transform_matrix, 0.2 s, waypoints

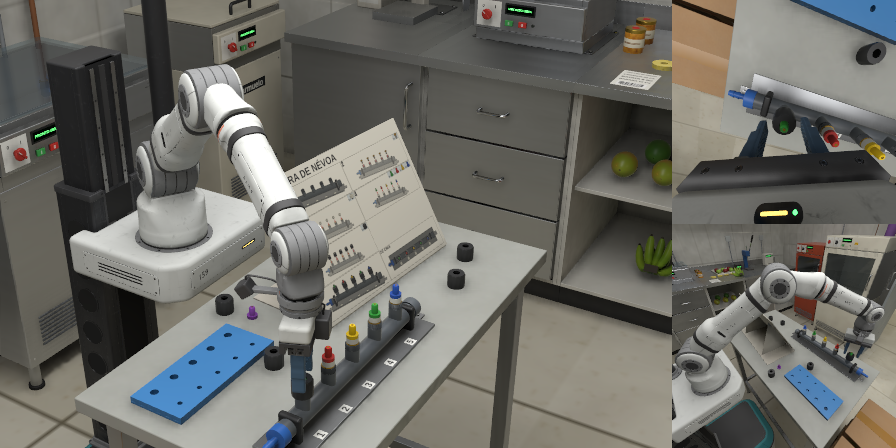R 627 -349 113, 0 0 -100, -39 92 0, 47. Camera 1303 -1326 987, -47 75 -46, 85 53 -1
matrix: -0.921 -0.390 -0.004 0.627 -0.390 0.921 0.002 -0.349 0.003 0.004 -1.000 0.113; gripper: 0.047

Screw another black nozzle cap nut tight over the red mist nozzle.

matrix: -0.772 -0.635 -0.005 0.625 -0.635 0.772 0.001 -0.347 0.003 0.004 -1.000 0.134
